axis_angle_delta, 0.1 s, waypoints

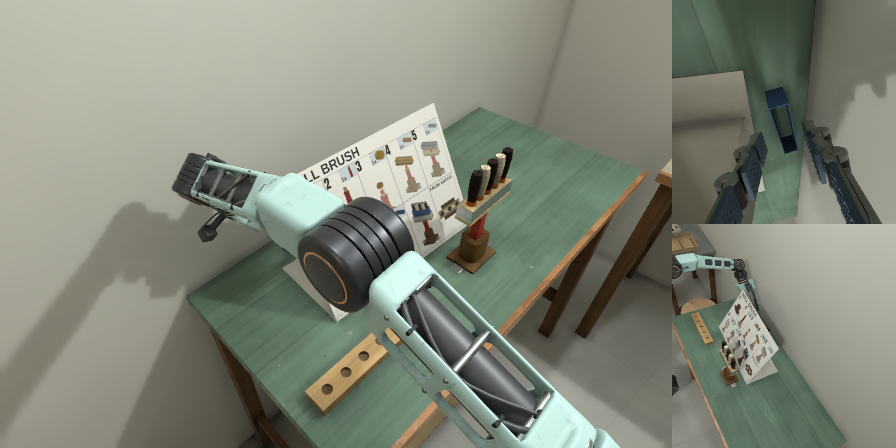R 751 -128 103, 18 -54 -82, 98 19 9, 43. Base. Camera 139 225 751, 56 -47 -69, -68 -73 -5

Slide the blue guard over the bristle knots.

position: 1.0 -3.4 -0.8; rotation: -0.97 0.21 -0.15 3.5
base: 0.0 0.0 0.0
